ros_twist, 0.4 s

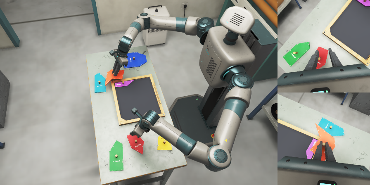R 705 -181 91, 36 10 -93, 26 -96 0, 13. L 660 263 84, 26 -26 -93, -70 -72 0, 44. Base. Camera 758 757 1231, -13 -54 -83, -97 22 1

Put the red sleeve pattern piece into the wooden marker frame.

right_twist: {linear: {x: -0.009, y: 0.114, z: -0.001}, angular: {x: 0.00, y: 0.00, z: 0.71}}
right_gripper: {position: 0.000}
left_twist: {linear: {x: 0.001, y: 0.066, z: -0.063}, angular: {x: -0.01, y: 0.01, z: -0.20}}
left_gripper: {position: 0.044}
cmd_vel: {linear: {x: 0.000, y: 0.000}, angular: {z: 0.000}}
